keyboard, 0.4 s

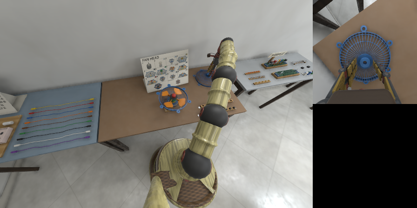R 515 711 777, 0 100 0, -31 0 -95, 56. Base. Camera 790, 0 86 51, 100 0 0

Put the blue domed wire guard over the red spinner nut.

> f8 s1
